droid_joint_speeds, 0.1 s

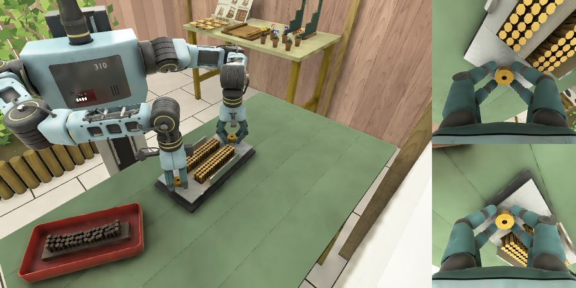R joints 85 -18 -83 56 81 -94 -95, 432 163 56, 0 0 -100, -98 18 0, 22, tips 19 -19 131, 19 19 131, -19 19 131, -19 -19 131. L joints -42 70 47 134 82 -103 96, 311 385 55, -1 0 -100, -38 -92 0, 22, tips 19 19 131, 19 -19 131, -19 -19 131, -19 19 131. Torso joints 643. Base. Camera 916 107 582, -72 26 -64, 36 93 -3

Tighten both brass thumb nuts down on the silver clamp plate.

[0.02, -0.01, -0.06, -0.02, 0.04, 0.04, -2.09, 0.80, 0.000, 0.000, 0.000, 0.000, 0.000, 0.000, 0.000, 0.000, 0.000, 0.000, 0.000, 0.000, 0.15, -0.03, -0.12, -0.02, -0.03, -0.05, 2.14, 0.80, 0.000, 0.000, 0.000, 0.000, 0.000, 0.000, 0.000, 0.000, 0.000, 0.000, 0.000, 0.000, 0.000, 0.000, 0.000, 0.00]
